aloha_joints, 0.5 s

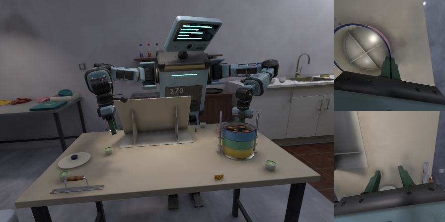R joints 130 53 -115 76 -69 80 -80, 561 -398 985, -2 14 -99, 99 14 0, 50. L joints 124 65 -124 127 79 -68 -154, 372 305 864, 0 0 -100, 59 81 0, 2. Torso joints 441. Base. Camera 1328 -186 1287, -96 5 -29, 6 100 -5
[2.167, 1.137, -2.169, 2.217, 1.382, -1.188, -2.686, 0.02, 2.265, 0.926, -2.009, 1.324, -1.210, 1.403, -1.388, 0.45, 0.441, 0.000, 0.000, 0.000]

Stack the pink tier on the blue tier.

[2.315, 1.122, -2.055, 2.206, 1.588, -1.346, -2.556, 0.00, 2.269, 0.927, -2.009, 1.325, -1.210, 1.405, -1.387, 0.45, 0.440, 0.000, 0.000, 0.000]
